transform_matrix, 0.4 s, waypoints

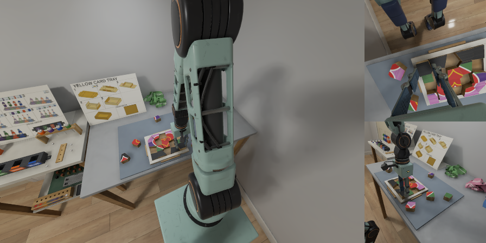R 347 -47 62, 0 0 -100, 6 100 0, 41. Base. Camera -9 103 705, 60 -27 -75, -41 -91 0
matrix: -0.998 0.057 0.000 0.347 0.057 0.998 0.001 -0.047 0.000 0.001 -1.000 0.062; gripper: 0.041
base: 0.000 0.000 0.000

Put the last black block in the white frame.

matrix: -0.998 0.057 0.002 0.348 0.057 0.998 0.001 -0.047 -0.002 0.001 -1.000 0.053; gripper: 0.032
